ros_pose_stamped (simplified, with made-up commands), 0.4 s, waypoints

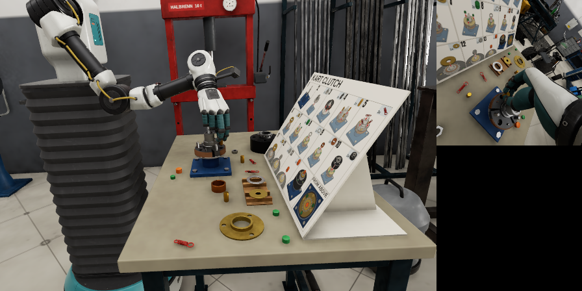R 522 -375 956, 0 0 -100, 30 -95 0, 3, tips 16 38 124, 23 56 125, 6 57 125, -10 43 56, -22 42 51. Base. Camera 518 -1126 1185, -1 95 -32, 100 -1 -5
pose: {position: {x: 0.5216, y: -0.3754, z: 0.9559}, orientation: {x: 0.988, y: 0.154, z: -0.001, w: 0.001}}
gripper: {position: 0.0030}
thumb: {thumb_x: 0.0156, thumb_y: 0.0385, thumb_z: 0.1238}
index: {index_x: 0.0233, index_y: 0.0561, index_z: 0.1247}
middle: {middle_x: 0.0061, middle_y: 0.0569, middle_z: 0.1249}
ring: {ring_x: -0.0104, ring_y: 0.0432, ring_z: 0.0557}
little: {little_x: -0.0220, little_y: 0.0419, little_z: 0.0508}
base: {forward: 0.0000, left: 0.0000, turn_left: 0.000}

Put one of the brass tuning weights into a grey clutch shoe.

pose: {position: {x: 0.5221, y: -0.3751, z: 0.9524}, orientation: {x: 0.988, y: 0.154, z: 0.000, w: 0.000}}
gripper: {position: 0.0000}
thumb: {thumb_x: 0.0164, thumb_y: 0.0487, thumb_z: 0.1202}
index: {index_x: 0.0224, index_y: 0.0516, index_z: 0.1231}
middle: {middle_x: 0.0059, middle_y: 0.0513, middle_z: 0.1223}
ring: {ring_x: -0.0106, ring_y: 0.0435, ring_z: 0.0555}
little: {little_x: -0.0216, little_y: 0.0416, little_z: 0.0513}
base: {forward: 0.0001, left: 0.0001, turn_left: 0.000}
